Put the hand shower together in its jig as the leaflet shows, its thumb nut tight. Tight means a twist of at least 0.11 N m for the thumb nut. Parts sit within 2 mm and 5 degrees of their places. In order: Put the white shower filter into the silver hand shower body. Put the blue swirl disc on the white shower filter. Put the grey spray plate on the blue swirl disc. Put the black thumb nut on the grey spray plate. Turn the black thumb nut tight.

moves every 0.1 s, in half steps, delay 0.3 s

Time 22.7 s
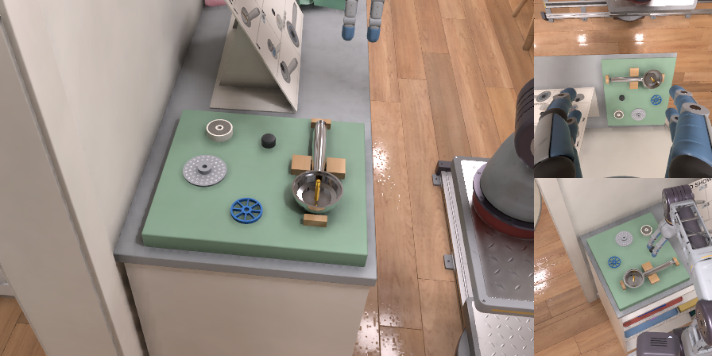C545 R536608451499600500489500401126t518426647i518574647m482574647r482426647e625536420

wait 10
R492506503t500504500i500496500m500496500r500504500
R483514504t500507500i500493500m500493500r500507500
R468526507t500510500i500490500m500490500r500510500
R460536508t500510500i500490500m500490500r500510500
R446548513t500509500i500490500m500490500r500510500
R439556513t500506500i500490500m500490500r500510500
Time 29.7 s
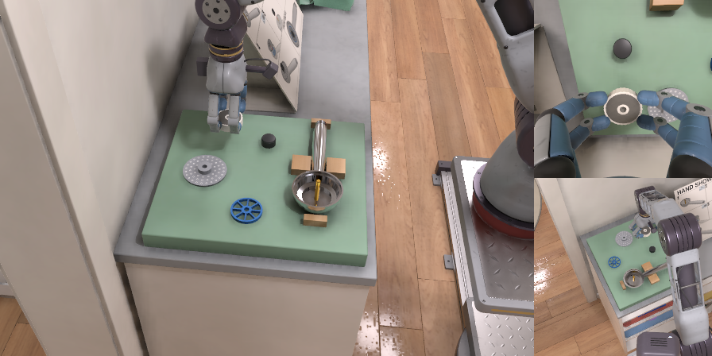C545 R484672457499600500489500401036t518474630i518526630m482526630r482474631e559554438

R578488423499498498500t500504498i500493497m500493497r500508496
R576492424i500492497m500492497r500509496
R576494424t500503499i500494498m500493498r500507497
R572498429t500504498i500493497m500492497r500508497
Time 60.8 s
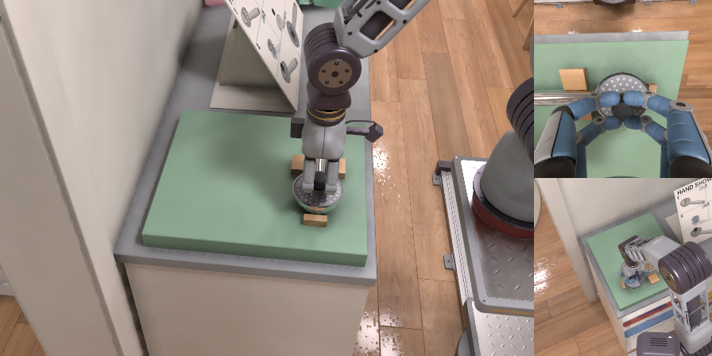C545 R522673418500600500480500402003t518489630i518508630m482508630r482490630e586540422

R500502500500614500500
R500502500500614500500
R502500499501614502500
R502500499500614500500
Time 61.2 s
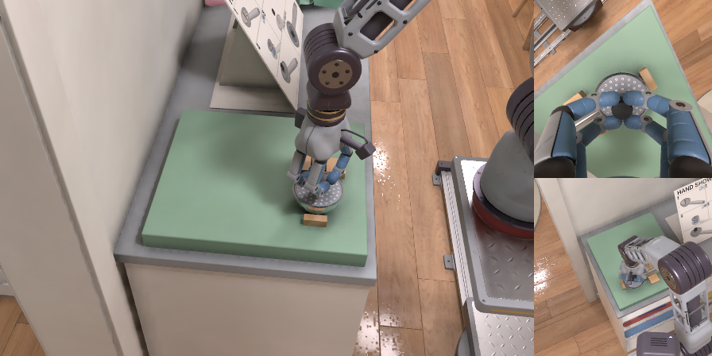C545 R522673418500600500422500437003t518489630i518508630m482509630r482490630e586540422

R502500499500614500500
R500502500502614499500
R500502500503614501500
R499502498503614501500
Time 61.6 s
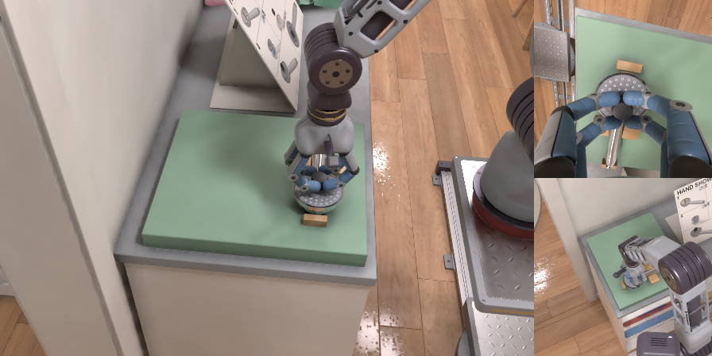C545 R522673418500600500400500500003t518489630i518508630m482509630r482491630e586540422

R499500498501614502500
R499500498500614500500
R500500500500614500500
R500502500500614500500
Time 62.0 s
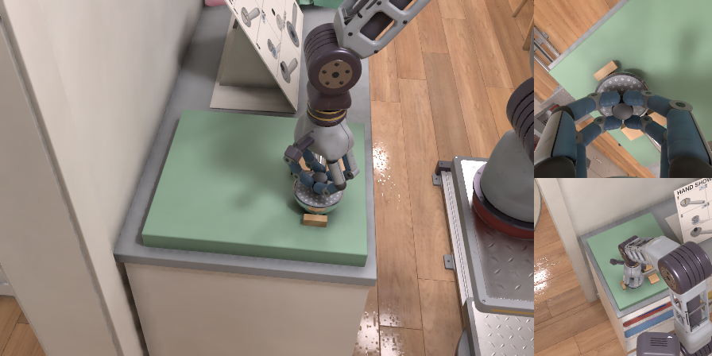C545 R522673418500600500430500571003t518489630i518508630m482509630r482491630e586540421

R500502500503614501500
R498500501503614501500
R497500499502614499500
R498500501500614500500
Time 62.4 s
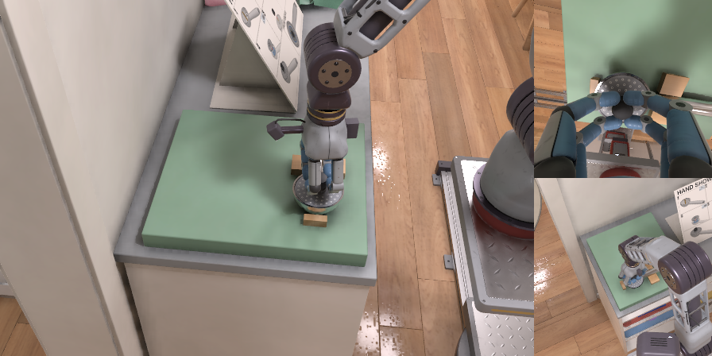C545 R523673418500600500501500600003t518489630i518508630m482509630r482491630e586540422

R500502500500612500500
R500502500501598502500
R500502500502578499500
R498500501500546500500
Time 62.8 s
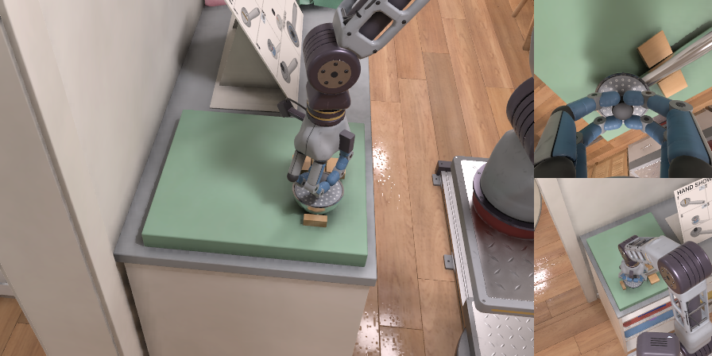C545 R522673418500600500578500563003t518489630i518508630m482509630r482491630e586540422

hold
hold
R500502500
hold
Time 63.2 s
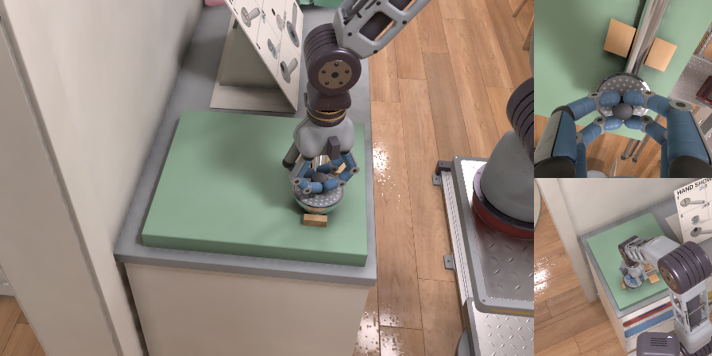C545 R522673418500600500598500522003t518489630i518508630m482509630r482491630e586540422

hold
R498502501500496500500t500499500i500501500m500501500r500499500
R498502501500494500500t500497500i500505500m500505500r500496500
R498502501500492500500t500496500i500506500m500506500r500494500
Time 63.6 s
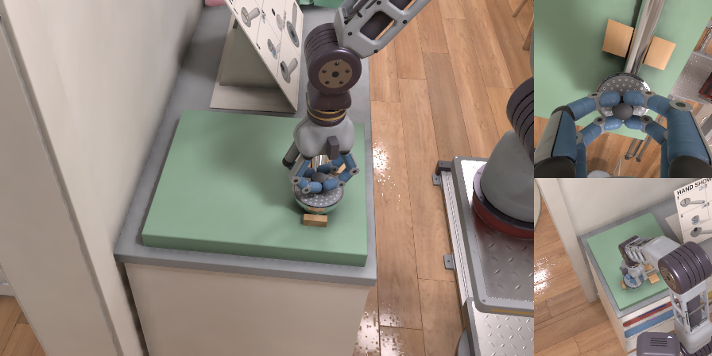C545 R522673418500600500598500521003t518489630i518508630m482509630r482491630e586540422

R500500500500488500500i500506501r500494501
R501500502500482500500m500504501
R500500500500470500500i500501500m500501500r500499500
R500500500500454500500
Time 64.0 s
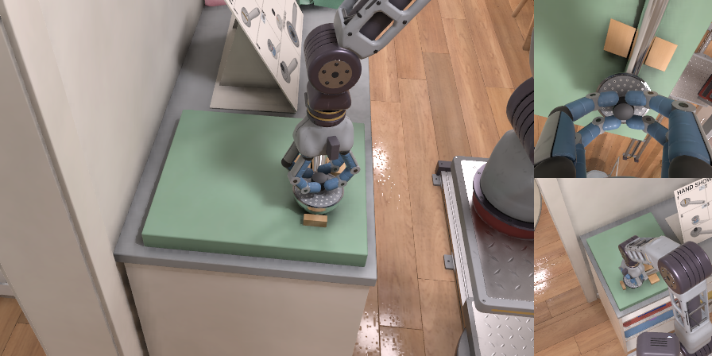C545 R522673418500600500597500525011t518486630i518513630m482513630r482487630e585540422

R500500500500430500500
R500500500499404498500
R500500500499388498500
R500500500500382500500
